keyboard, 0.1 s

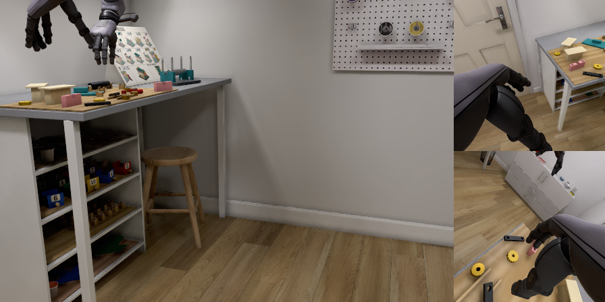R -400 60 1504, -5 100 -5, -12 -5 -99, 72, tips 15 4 124, 24 90 125, 5 91 126, -11 40 66, -27 37 59. L -358 -5 1017, 15 91 39, 95 -3 -30, 96, tips 15 12 123, 26 -105 124, 5 -106 125, -16 -106 122, -40 -102 103. Base. Camera 998, 0 24 97, 100 1 0

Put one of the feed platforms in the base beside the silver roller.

R> a23 f3 s2 k1 e6
